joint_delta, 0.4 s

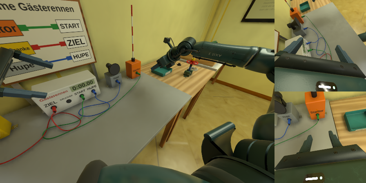R joints 123 71 -118 101 -91 46 9, 575 -350 157, 70 20 -69, 36 -93 10, 56. L joints 65 45 -26 105 -75 89 -49, 456 145 245, 18 -78 -60, -92 9 -38, 110. Torso joints 256. Base. Camera 109 -32 396, 72 -29 -62, -38 -93 0

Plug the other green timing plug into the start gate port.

R502504503499511506492500 B500500500
